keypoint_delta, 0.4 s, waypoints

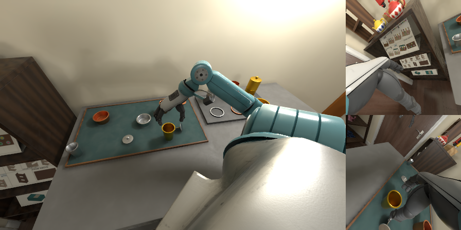R -8 406 372, 0 100 1, -99 1 -17, 70, tips 15 4 124, 21 89 125, 4 90 125. L -500 314 -15, 0 100 0, 79 0 -62, 96, tips 15 12 123, 21 -106 124, 4 -106 125. Base. Head -52 45. Camera 1329, 0 71 71, 100 0 0

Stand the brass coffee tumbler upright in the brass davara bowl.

R489516496501501504493500495t500500500m500500500 L500500500500500500500500500 E500500
